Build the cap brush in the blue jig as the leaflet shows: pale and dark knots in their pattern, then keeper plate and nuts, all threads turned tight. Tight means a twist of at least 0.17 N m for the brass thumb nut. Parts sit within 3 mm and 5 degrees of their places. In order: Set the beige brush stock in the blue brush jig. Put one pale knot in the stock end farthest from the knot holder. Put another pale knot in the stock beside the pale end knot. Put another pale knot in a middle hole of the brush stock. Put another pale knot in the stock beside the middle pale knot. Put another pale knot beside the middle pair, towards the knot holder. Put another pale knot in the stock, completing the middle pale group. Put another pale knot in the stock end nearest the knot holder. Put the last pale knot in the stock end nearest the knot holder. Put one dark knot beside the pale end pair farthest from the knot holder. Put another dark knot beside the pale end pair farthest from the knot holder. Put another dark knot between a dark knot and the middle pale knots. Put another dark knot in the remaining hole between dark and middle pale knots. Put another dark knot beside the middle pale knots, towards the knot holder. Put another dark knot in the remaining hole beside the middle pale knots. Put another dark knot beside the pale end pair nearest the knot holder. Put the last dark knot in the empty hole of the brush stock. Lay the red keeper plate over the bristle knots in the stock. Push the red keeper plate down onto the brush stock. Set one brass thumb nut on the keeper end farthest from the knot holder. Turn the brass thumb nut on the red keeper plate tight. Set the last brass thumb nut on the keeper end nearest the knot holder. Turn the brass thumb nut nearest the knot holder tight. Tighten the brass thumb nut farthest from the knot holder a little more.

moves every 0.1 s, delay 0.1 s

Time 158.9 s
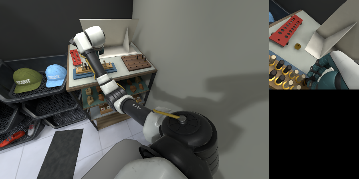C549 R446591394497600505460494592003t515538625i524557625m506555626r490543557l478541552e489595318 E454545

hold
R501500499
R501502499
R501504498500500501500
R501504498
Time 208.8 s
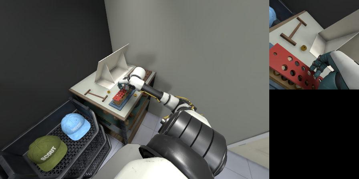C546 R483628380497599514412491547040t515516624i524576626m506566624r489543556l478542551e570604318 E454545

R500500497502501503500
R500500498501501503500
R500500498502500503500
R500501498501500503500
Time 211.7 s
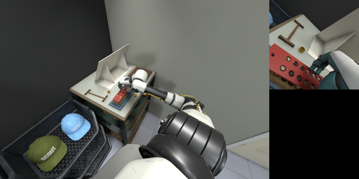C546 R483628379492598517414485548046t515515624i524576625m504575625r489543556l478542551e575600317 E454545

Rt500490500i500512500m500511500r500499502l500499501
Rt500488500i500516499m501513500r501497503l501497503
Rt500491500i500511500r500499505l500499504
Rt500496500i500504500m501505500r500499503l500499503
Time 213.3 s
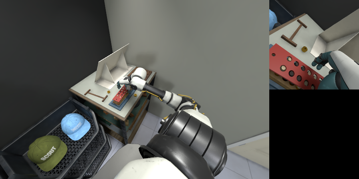C546 R483628379495599510412490546073t515503624i524591626m506590625r490540566l479539559e571602319 E454545

R499501498497498499500
R499501498497498499500
R499500498497498498500
R499500498497498498500
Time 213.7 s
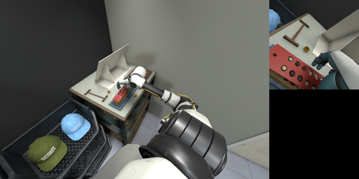C546 R483629379496600507411493544073t515503624i524591626m506590625r490540566l479539559e570602319 E454545

R498500499497498499500
R499501499497499499500
R499501498498499499500
hold
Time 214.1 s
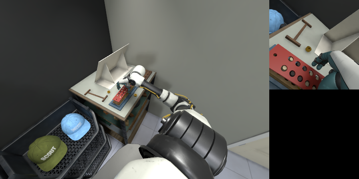C546 R482629379497600502410497542073t515503624i524591626m506590625r490540566l479539559e566603320 E454545

hold
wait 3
R501499499
hold
hold
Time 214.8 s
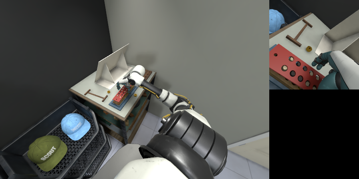C546 R482629379498600502409497542073t515503624i524591626m506590625r490540566l479539559e567603320 E454545

hold
Rt500505500i500496500m500495500
hold
Rt500505500i500496500m500495500
Rt500504500i500496500m500495500
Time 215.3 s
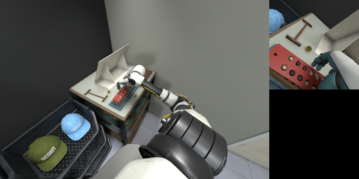C546 R482629379498600502409497542065t515507624i524587626m506586625r490540566l479539559e567603320 E454545

Rt500504500i500496500m500495500
Rt500504500i500496500m500495500
Rt500504500i500495500m500495500
Rt500504500i500495500m500495500
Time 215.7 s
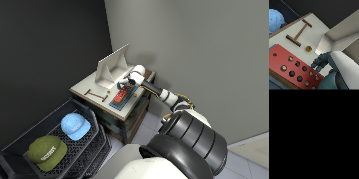C546 R482629379498600502409497542056t515511624i524583626m506581625r490540566l479539559e567603320 E454545

Rt500499500i500495500m501500500
Ri500499500m500501500
Rt500505500i499499500m500498499
Rt500511500i499497500m500495499r500500497l500501498
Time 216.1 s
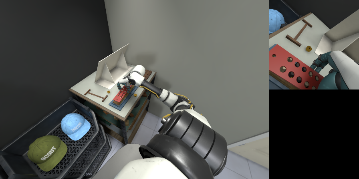C546 R482629379498600502409497542055t515510624i524580626m506580626r490540566l479539559e567603320 E454545

Rt500511499i499496499m500494499l501500497
Ri500495499r500500497
Rm500494499r500500497l501500497
Rt501510499r500500497
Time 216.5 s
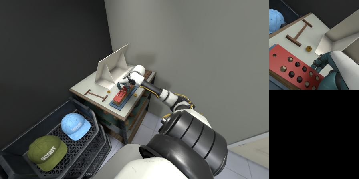C546 R482629379498600502409497542052t515512624i524579625m506579625r490540563l479539556e567603320 E454545

Rl500500498
Rr500500497l500500498
hold
R499497498501501499500
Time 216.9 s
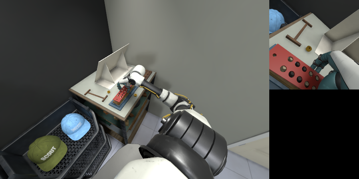C546 R482629379498600502409497542052t515512624i524579625m507579625r490540560l479539554e567603320 E454545

R499495498501501498500r500501498l500501498
R499495498502502498500
R499497499502502498500
R499498499502502498500r499501499l500501499
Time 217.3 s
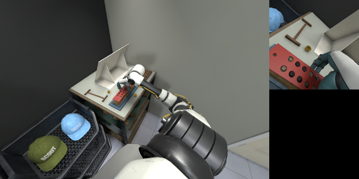C546 R482628379500600504410498544052t515512624i524579625m507579625r490541557l479540552e565605320 E454545

R498498499502502498500
R499498498502502497500
R499498498502502497500t500510499r500501499l500501500
R499498498502502497500
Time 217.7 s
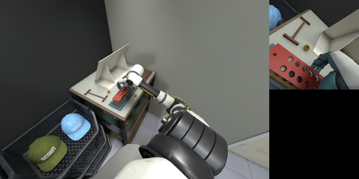C546 R482628379503600506411500546052t515512624i524579625m507579625r490542557l478541551e561608319 E454545

hold
R499499498
hold
hold
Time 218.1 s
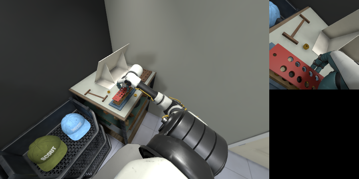C546 R482627380505600507412501548052t515512624i524579625m507579625r490542556l478542551e559610319 E454545

hold
R499501498501500499500
R499502498502499499500
R499504499
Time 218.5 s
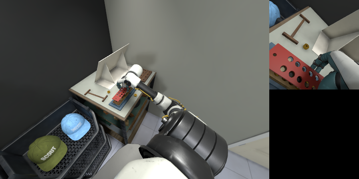C546 R482628380506599508412501548052t515512624i524579625m507579625r490542556l478542551e558611318 E454545

R499505499
hold
R499502498
R500500498
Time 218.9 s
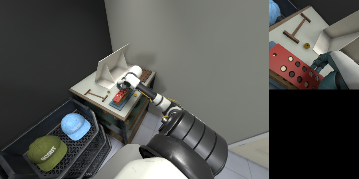C546 R482629380506599509412501547052t515512624i524579625m507579625r490542556l478542551e557612317 E454545

hold
hold
R500501498
R500502498
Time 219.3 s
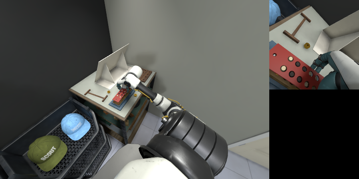C546 R482629380506599509412501547052t515512624i524579625m507579625r490542556l478542551e558612317 E454545

R500502498
hold
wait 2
R499501498
R499502498499501501500
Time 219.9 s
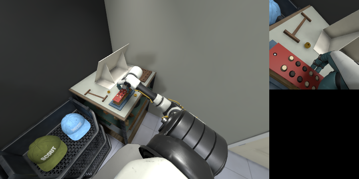C546 R482630380506599509412501547052t515512624i524579625m507579625r490542556l478542551e558612317 E454545

R499503498
R500502499499500501500
hold
R500500498
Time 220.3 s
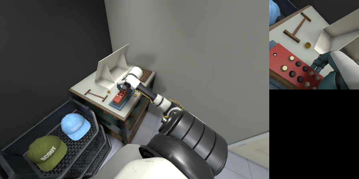C546 R482631380505600507412501548052t515512624i524579625m507579625r490542556l478542551e558611317 E454545

hold
hold
hold
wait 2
R499502499499500501500
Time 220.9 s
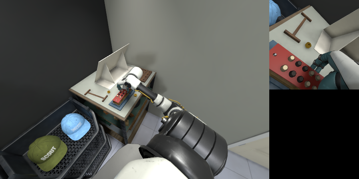C546 R482631380505600507412501548052t515512624i524579625m507579625r490542556l478542551e559612317 E454545

R500504499
R500506499498500501500
R500506498
R500506498498500501500
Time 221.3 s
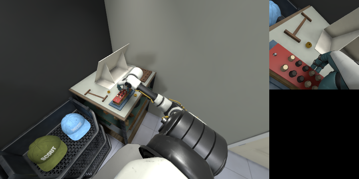C546 R482633380504600505412501548052t515512624i524579625m507579625r490542556l478542551e559611317 E454545

R500506498
R500506499498500501500
R500506499
R500504499499500501500
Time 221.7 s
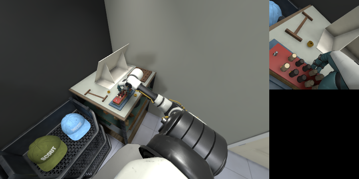C546 R482636380502600503412501548052t515512624i524579625m507579625r490542556l478542551e559612316 E454545

hold
hold
hold
hold
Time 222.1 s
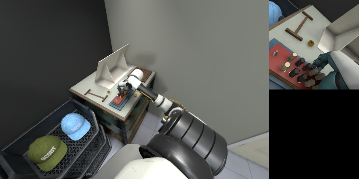C546 R482637380502600502412500548052t515512624i524579625m507579625r490542556l478542551e560611316 E454545

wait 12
Rt501510499i500496500m499494499r500501500
hold
hold
hold
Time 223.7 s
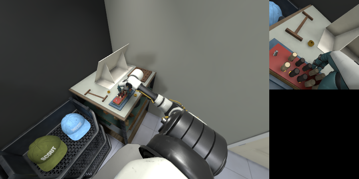C546 R482637380502600502412500548052t516512624i524579625m506579625r490543556l478542551e560611316 E454545

hold
hold
hold
hold
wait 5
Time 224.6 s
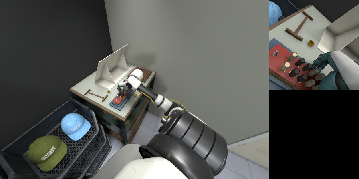C546 R482637380502600502412500547052t516512624i524579625m506579625r490543556l478542551e560611316 E454545

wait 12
Rt500509499m500495499
Rt500504500i500498500m500498500
Rt500499500i500501500m500501500
Rt500497500i500503500m500503500
Rt500496500i500505500m500505500
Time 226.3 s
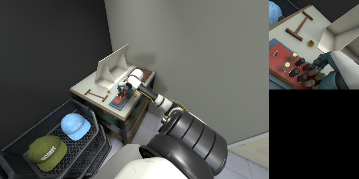C546 R482637380502600502412500547054t515511624i524580625m506580626r490543556l478542551e560611316 E454545

Rt500488500i500513500m500513500r500499502l500499501
Rt500491500i500511500m500511500r500498506l501498505
Rr500499504l500499503
Rr500497504l501499506
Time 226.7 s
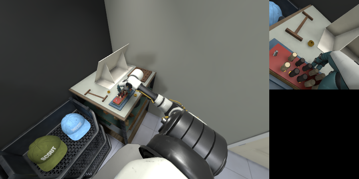C546 R482637380502600502412500548076t515501624i524592626m506592626r490541560l478540554e560611316 E454545

R500492498r500498504
R500481498l501499504
R499474498
R499475498r500501502
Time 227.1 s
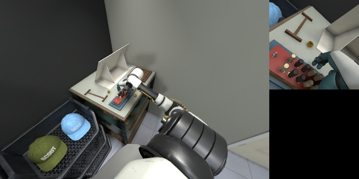C546 R482632380502600502412500548078t515501624i524593625m506593625r490539564l479539559e561609319 E454545

R499483498
R500492498
hold
hold
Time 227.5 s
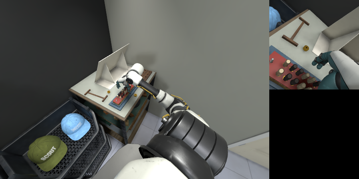C546 R482627380502600502412500548078t515500624i524593625m506593625r490540566l479539559e562606321 E454545

hold
R491497502499496500500t500509500i499492500m500492500
R480495507499491501500t500513500i499488500m500488500
R465495510499486502500t500512500i500489500m500488500
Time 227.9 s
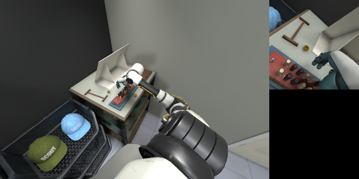C546 R481627380502600502411501546075t515502624i524592626m506591626r490540566l479539559e560607321 E454545

R455497510500483501500t500511500i500489500m500488500
R445501510500481500500t500510500i500488500m500488500
R443506508501481498500t500510500i500490500m500495500
R448515506501483499500t500502500m500495500
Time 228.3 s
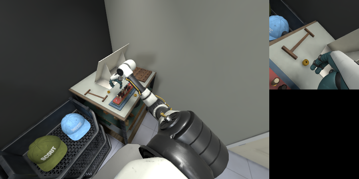C546 R462626385500600500403500523040t515519624i524574626m506573626r490540566l479539559e524612323 E454545

R460523505500486500500t500503500
R478527503500492501500t499500500i500498500
R492526501t500506499i500496499m500497499r500500499l500500499
R500516499t500502500i500499500r499500500l500500501
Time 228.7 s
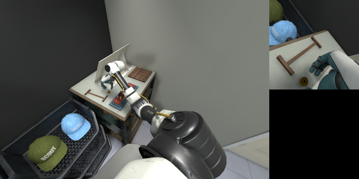C546 R448635388500600500400500506033t515522624i524570626m506570626r490540566l479539559e511610322 E454545

R501506498501500500500i500501500m501500500r500500501
Rr500500501l500500501
hold
hold
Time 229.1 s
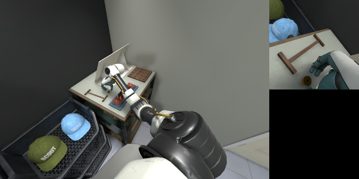C546 R448638388500600501400500506031t515524624i524570625m507570625r490540566l478539560e511611322 E454545

R500509498t500505500i500495500m500495500
R500517497
R500518497t500505500i500495500m500495500
R500509498t500505500i500495500m500495500
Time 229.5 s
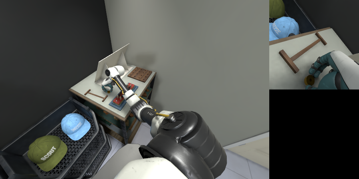C546 R448643387500600501400500506022t515528624i524565625m507565625r490540566l478539560e511612320 E454545

Rt500504500i500495500m500495500
Rt500499500i500499500m500494500
Rt500505499i499497499m499498499r500500499
Rt501513496i499494498m499495497r500500497l501500497
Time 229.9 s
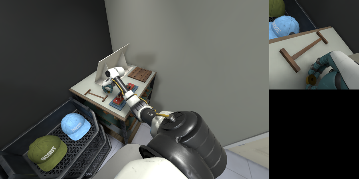C546 R448644387500600501400500506019t515528625i524563626m507561626r490540566l478539560e511612320 E454545

Rt502520494i499492497m499494496
R500498498t501515496i499494498m500495498r500500497
R500495498i499492498m500494498r500500497l501500497
R500492498t501514496r500500497
